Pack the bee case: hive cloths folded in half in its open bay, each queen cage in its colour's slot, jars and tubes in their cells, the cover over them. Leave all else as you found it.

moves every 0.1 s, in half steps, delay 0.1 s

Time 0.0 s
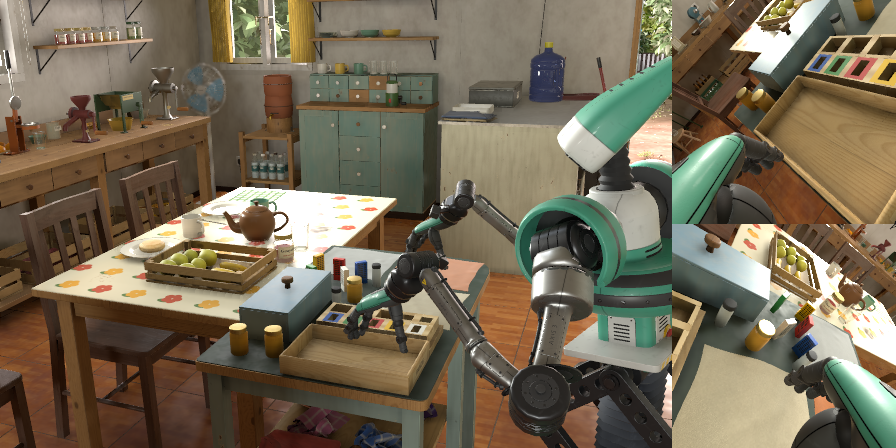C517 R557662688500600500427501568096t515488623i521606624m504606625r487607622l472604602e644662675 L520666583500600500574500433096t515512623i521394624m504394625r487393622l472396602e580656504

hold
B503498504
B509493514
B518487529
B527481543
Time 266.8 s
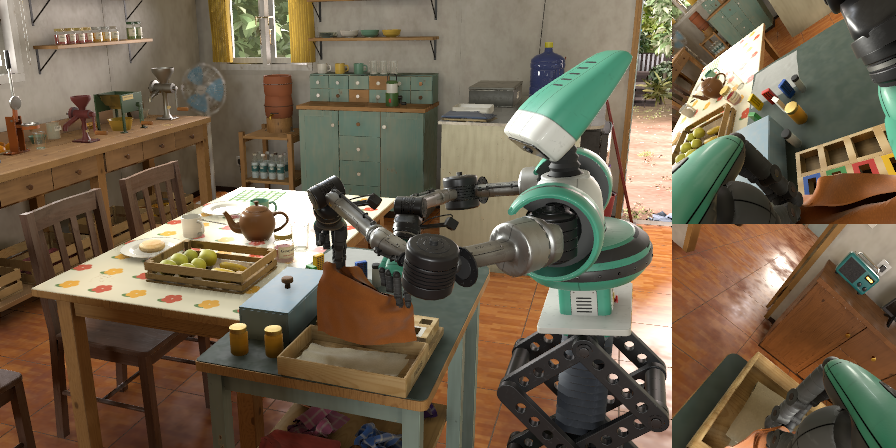C517 R536662620500600500466500406000t516537625i524548625m507549626r490543556l478542551e584622716 L498642635500600500496500400000t516460624i524452625m506451626r490457556l478458551e540611543

hold
hold
hold
hold
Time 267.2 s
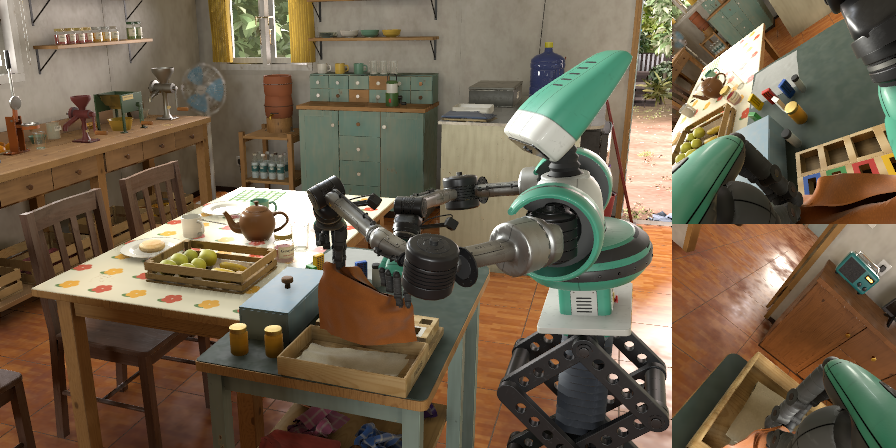C517 R536662620500600500466500406000t516537625i524548625m507549626r490543556l478542551e584622716 L498642635500600500496500400000t516460624i524452625m506451626r490457556l478458551e540611543

hold
hold
hold
hold
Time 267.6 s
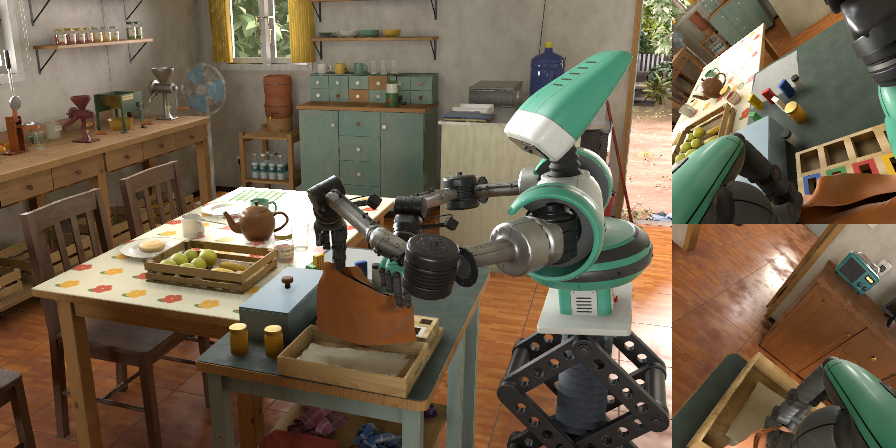C517 R536662620500600500466500406000t516537625i524548625m507549626r490543556l478542551e584622716 L498642635500600500496500400000t516460624i524452625m506451626r490457556l478458551e540611543

hold
hold
hold
hold
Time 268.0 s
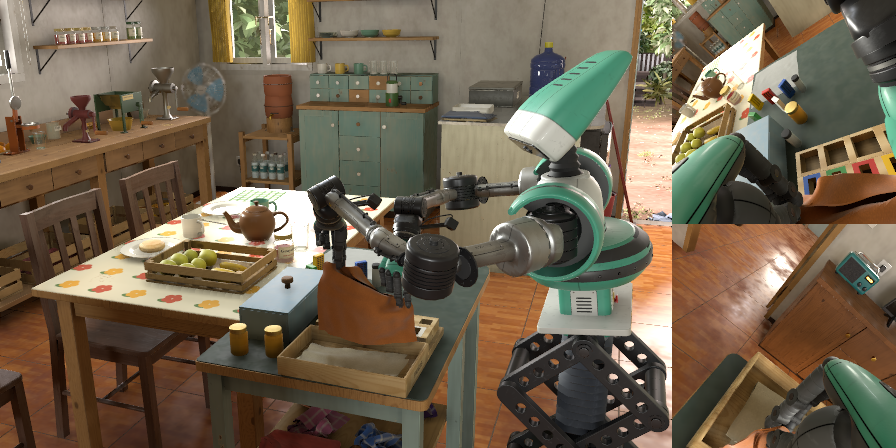C517 R536662620500600500466500406000t516537625i524548625m507549626r490543556l478542551e584622716 L498642635500600500496500400000t516460624i524452625m506451626r490457556l478458551e540611543

hold
hold
hold
R511490517 L512486516500502500500
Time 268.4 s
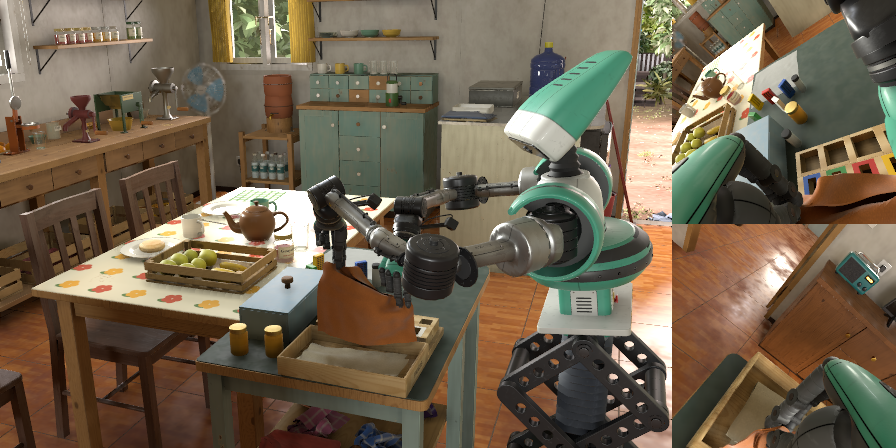C517 R536662620500600500466500406000t516537625i524548625m507549626r490543556l478542551e584622716 L498642635500600500496500400000t516460624i524452625m506451626r490457556l478458551e540611543

R521482534 L525472533500504500500
R529476546 L531464545500506500500e487482524
R531478550 L532468549498506501500i494517492
R532482551e533490546 L533474551500506500500
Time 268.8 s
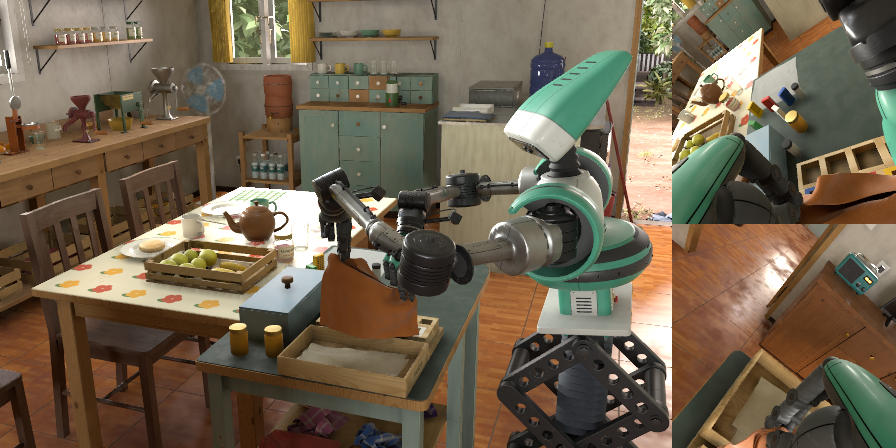C517 R540658627500600500465500406000t516537625i524548625m507549626r490543556l478542551e588622724 L502636641500600500493500400000t515460624i524453625m506451626r490457556l478458551e538608548

R530488552e536490547 L533480551500506500500
R531492556 L534486552500506500500
R533498559 L534496557500504500500
R534500566 L533498564501504502500
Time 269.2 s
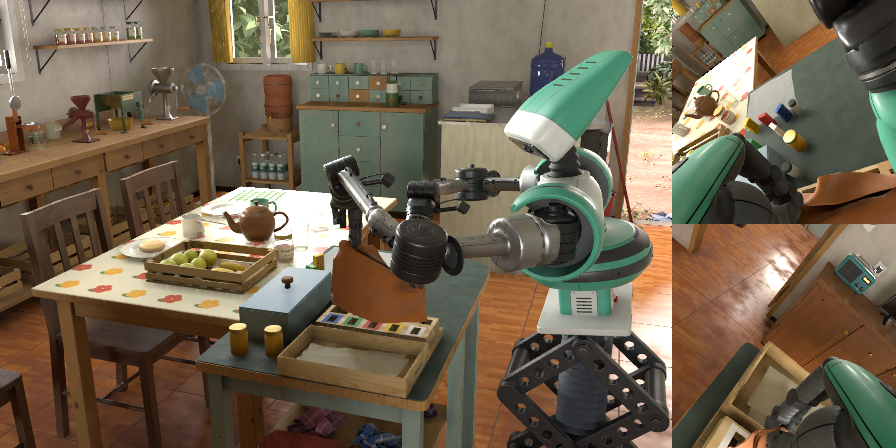C517 R547656638500600500465500406000t516537625i524548625m507549626r490543556l478542551e597621734 L509633652500600500489500401000t515460624i524453625m506451626r490457556l478458551e535607555

R536504569 L535502568
R537508571 L534504570500502500500
R534510570 L534506570502502499500e489492554
R532512567502500499500 L531508569502504499500e491492555
